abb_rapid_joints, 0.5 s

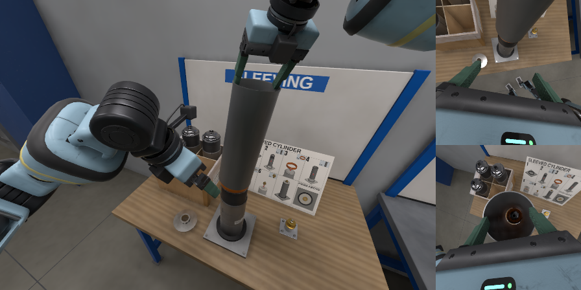R joints 132 26 -79 88 -85 94 -120, 503 -90 1359, 48 15 -86, 12 -99 -10, 84. L joints 91 28 -56 125 78 -100 45, 388 49 1169, 32 -33 -89, -70 -71 1, 110. Torso joints 500. Base. Camera 126 0 1443, 82 0 -57, 0 -100 0
T_ROB_R: MoveAbsJ [132.3,26.3,-79.4,88.3,-85.3,93.7,-120.2], vmax, fine, tool0;
T_ROB_R: g_MoveTo 84.3;
T_ROB_L: MoveAbsJ [91.1,28.0,-56.2,125.4,77.6,-100.0,44.9], vmax, fine, tool0;
T_ROB_L: g_MoveTo 110.0;
Set_torso [500.1];
Set_base [0.0,0.0,0.0];

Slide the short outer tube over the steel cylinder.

T_ROB_R: MoveAbsJ [132.4,22.0,-81.2,87.2,-86.9,94.7,-119.2], vmax, fine, tool0;
T_ROB_R: g_MoveTo 110.0;
T_ROB_L: MoveAbsJ [90.9,28.0,-56.3,125.6,77.6,-100.0,45.0], vmax, fine, tool0;
